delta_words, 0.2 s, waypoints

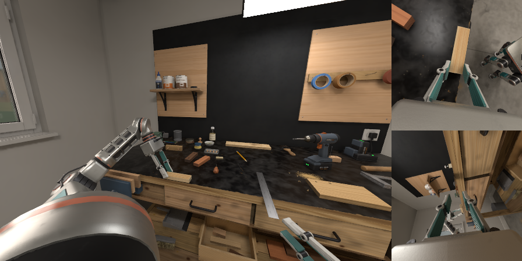R 279 372 318, -26 0 97, 0 100 0, 35. L -146 341 605, 46 88 -14, -29 0 -96, 37. Camera 372, 0 21 98, 100 0 0

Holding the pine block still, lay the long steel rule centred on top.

R up 1 L up 18 tipaway 0 close 10
